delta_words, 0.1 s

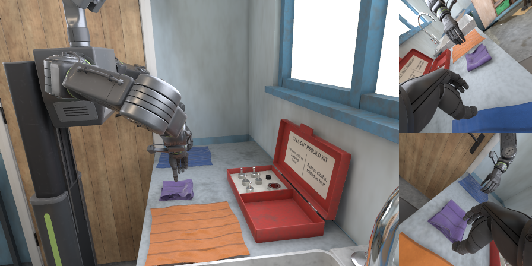R -103 404 858, 0 100 -1, -5 1 100, 50, tips 13 8 105, 18 71 105, 3 70 106, -11 71 102, -23 72 92. L -102 412 1151, 0 100 0, -35 0 94, 40, tips 12 -13 104, 18 -65 105, 3 -65 105, -11 -66 102, -23 -68 92. Base. Camera 514, -1 28 96, 100 5 0

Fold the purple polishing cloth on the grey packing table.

R left 4 down 4 away 43 tipaway 0 open 1t500500500i500500500m500500500r500500500l500500500 L right 0 open 1t500500500i500500500m500500500r500500500l500500500 B500500500
